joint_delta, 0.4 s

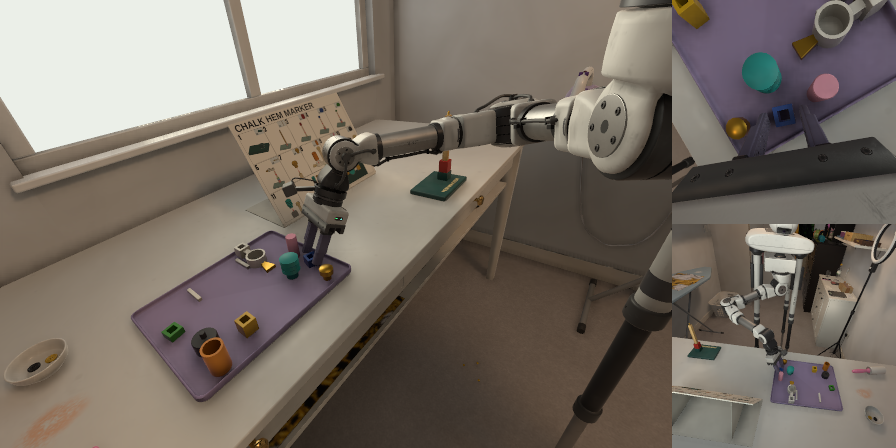R joints 73 76 -96 114 -97 66 -17, 718 -22 30, 23 37 -90, 85 -53 0, 42. Torso joints 626. Base. Camera 368 419 436, 46 -72 -52, -87 -47 -11

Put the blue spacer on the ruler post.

R500495491497492494498480 B500500500
